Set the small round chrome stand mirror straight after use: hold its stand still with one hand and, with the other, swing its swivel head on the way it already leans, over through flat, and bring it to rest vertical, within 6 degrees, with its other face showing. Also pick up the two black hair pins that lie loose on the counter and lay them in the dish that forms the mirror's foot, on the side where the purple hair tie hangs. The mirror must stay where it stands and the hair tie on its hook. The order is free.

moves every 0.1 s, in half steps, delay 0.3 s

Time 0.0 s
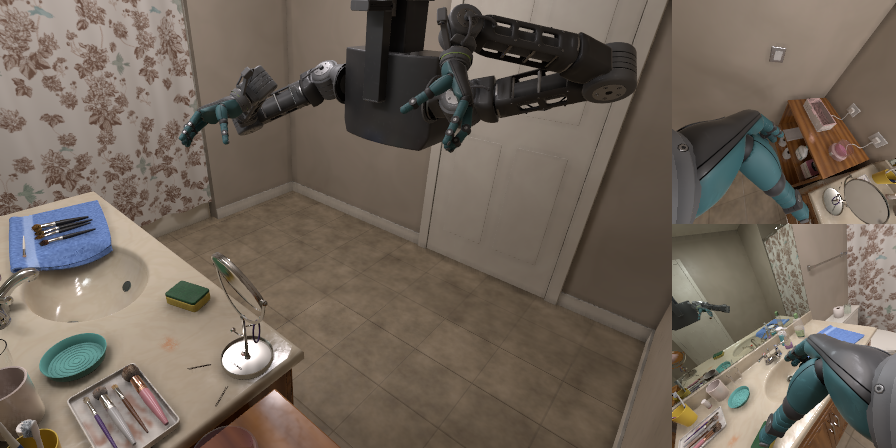C529 R417580504488564424402502518096t515488623i521606624m504606625r487607622e422593611 L545552445432569475439465571096t515512623i521394624m504394625r487393622e650532483

hold
B500502497
B500506489
B500513477
B499520465
B499526455
B498532446
B496537437
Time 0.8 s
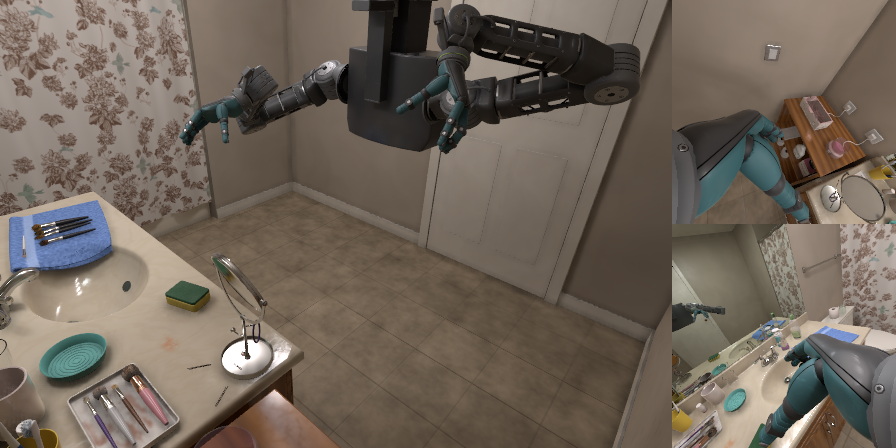C529 R416580509483564425403502524096t515488623i521606624m504606625r487607622e428593615 L541552442430569479443465575096t515512623i521394624m504394625r487393622e648532474

B494542430
B491545424
B488547421
B486547419
B483546419
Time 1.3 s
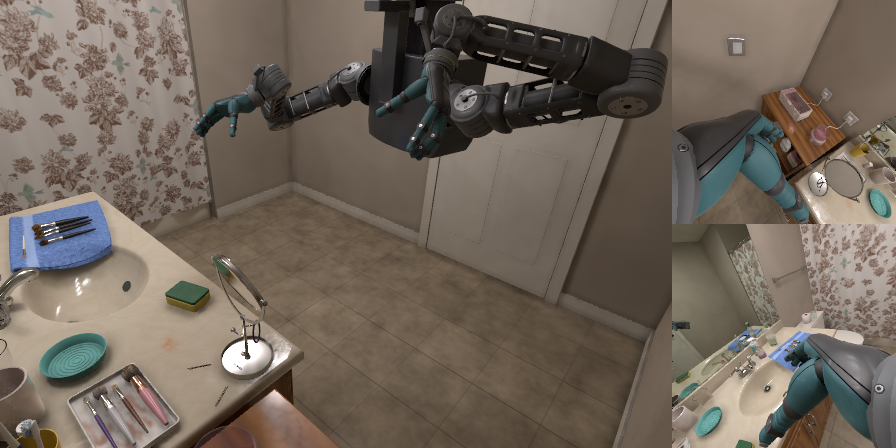C529 R420580528466564431411502545096t515488623i521606624m504606625r487607622e456593629 L526552435427569495462465586096t515512623i521394624m504394625r487393622e637532440

B480544420
B478541423
B478536428
B479532435
B480527443
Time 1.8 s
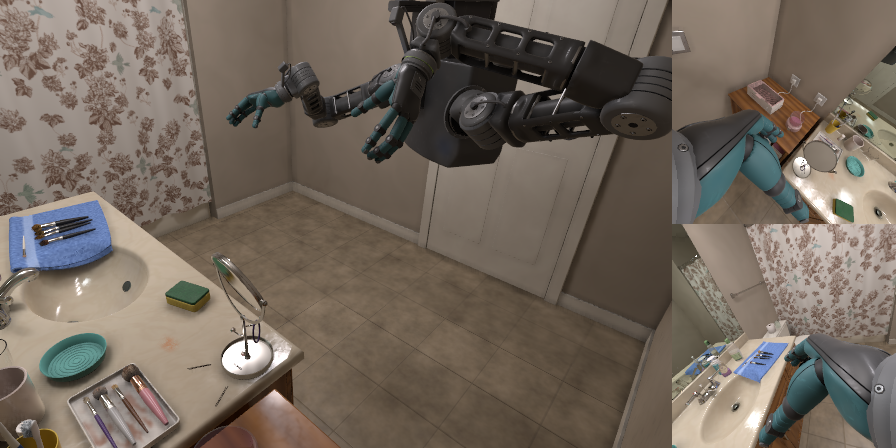C529 R437580555448564444428502569096t515488623i521606624m504606625r487607622e500593641 L511552434429569517488465593096t515512623i521394624m504394625r487393622e619532408

B482521452
B486515462
B490510473
B494506485
hold
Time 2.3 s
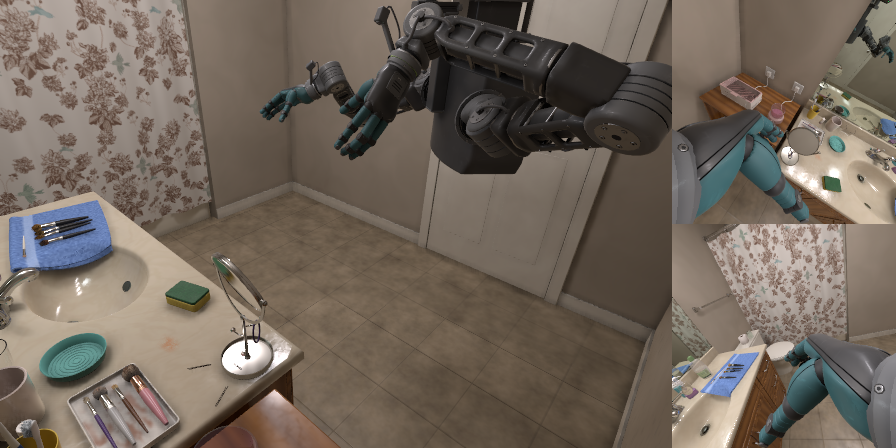C529 R455580572438564455443502582096t515488623i521606624m504606625r487607622e533593644 L504552440434569530507465594096t515512623i521394624m504394625r487393622e604532392

hold
hold
hold
hold
hold
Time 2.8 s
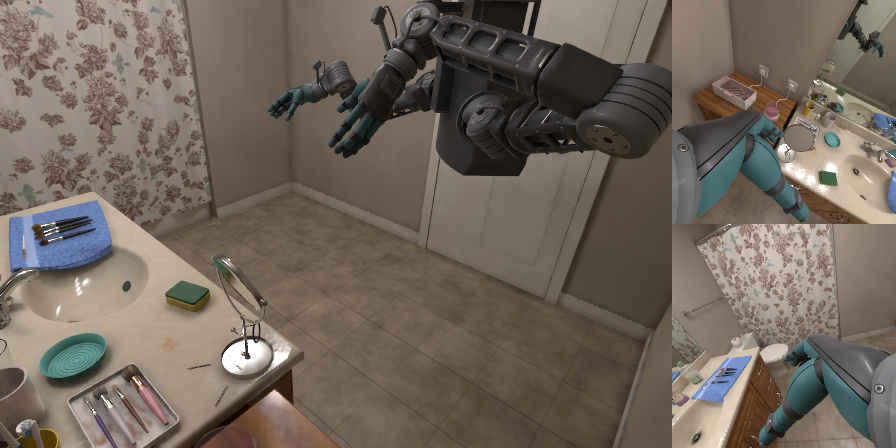C529 R457580575436564457445502583096t515488623i521606624m504606625r487607622e537593645 L503552441435569532509465593096t515512623i521394624m504394625r487393622e602532391

hold
R500506500 L500506500
R500514500e500514500 L500514500e500514500
R500526500e499528499 L500526500e500528500
R500538500e499540499 L500538500e500540500
R500546500e501544501 L500546500e500544500
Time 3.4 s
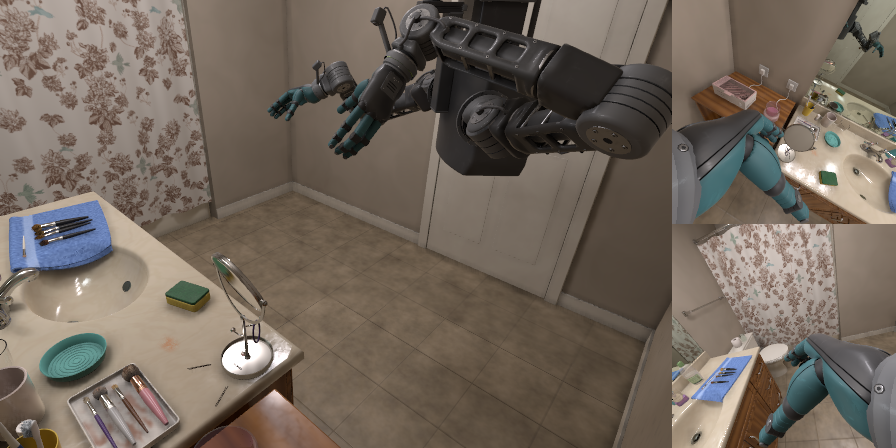C529 R457581575436564457445502583096t515488623i521606624m504606625r487607622e538594645 L503554441435569532509465593096t515512623i521394624m504394625r487393622e602533391

R500556500e506548502 L500556500e501550499
R500550500e504546501 L500550500e501546499
R500544500e501542501 L500544500e500542500
R500542500e500542500 L500542500e500542500
R500544500e500544500 L500544500e500544500
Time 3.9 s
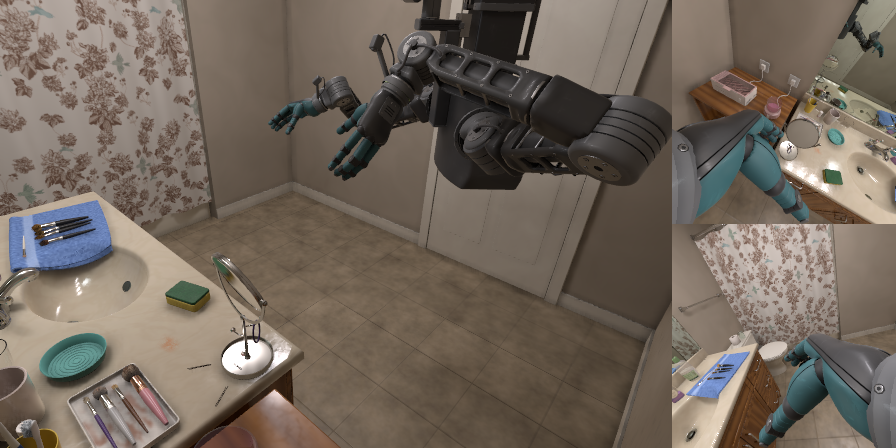C529 R457593575436564457445502583096t515488623i521606624m504606625r487607622e538606645 L503566441435569532509465593096t515512623i521394624m504394625r487393622e602545390

R500542500e499544499 L500540500e500542500
R500542500e500542500 L500540500e500542500
R500542500e500542500 L500544500e500542500
R500542500e500542500 L500542500e500542500
R500540500e500542500 L500540500e500542500
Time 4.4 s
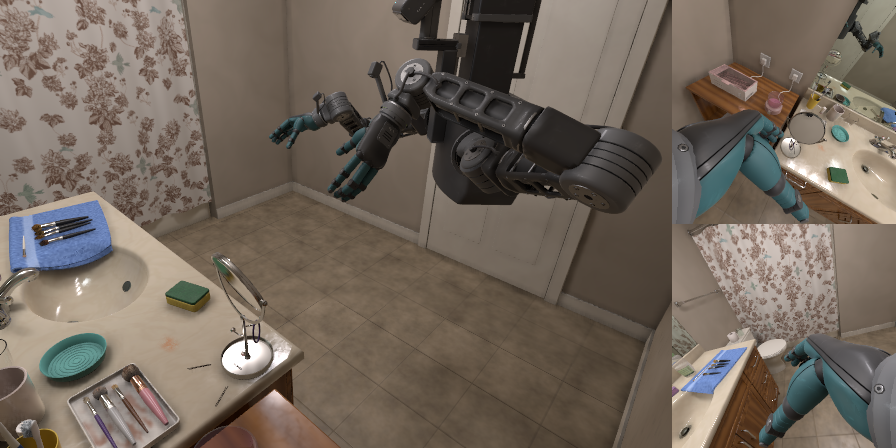C529 R457604575436564457445502583096t515488623i521606624m504606625r487607622e538617645 L503577441435569532509465593096t515512623i521394624m504394625r487393622e602556391

R500540500e500542500 L500540500e500542500
R500540500e500542500 L500542500e500542500
R500542500e500542500 L500542500e500542500
R500542500e500542500 L500542500e500542500
R500542500e500542500 L500540500e500542500
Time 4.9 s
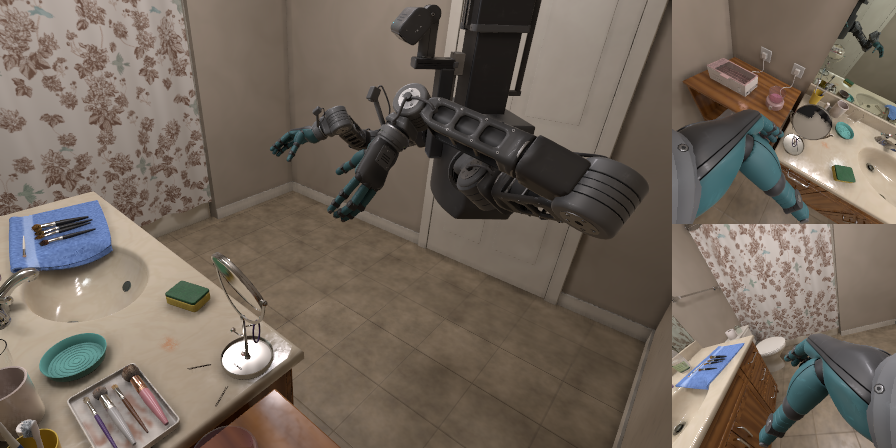C529 R457615575437564457445502583096t515488623i521606624m504606625r487607622e538628645 L503588441435569532509465593096t515512623i521394624m504394625r487393622e602567391

R500540500e500542500 L500540500e500542500
R500536500e497540500 L500538500e501540501
R500528500e494534498 L500528500e500534503
R500516500e496522499 L500516500e500522503
R500504500
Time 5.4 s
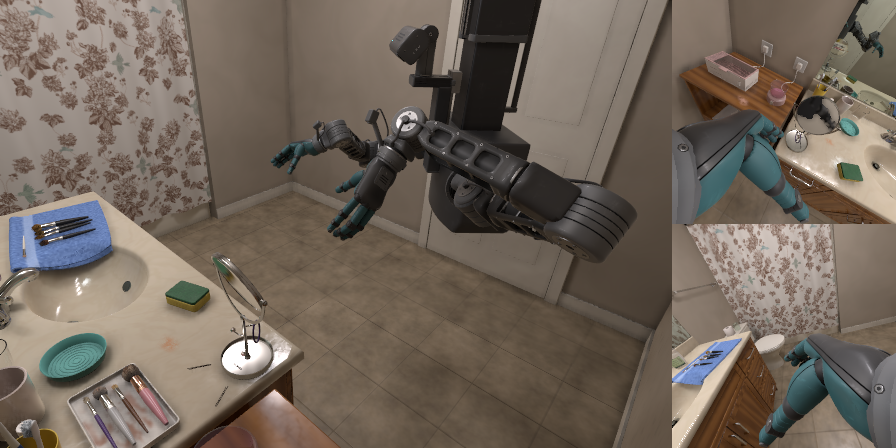C529 R457626575437564457445502583096t515488623i521606624m504606625r487607622e538639645 L503599441435569532509465593096t515512623i521394624m504394625r487393622e602577391

hold
L500500500
hold
hold
hold
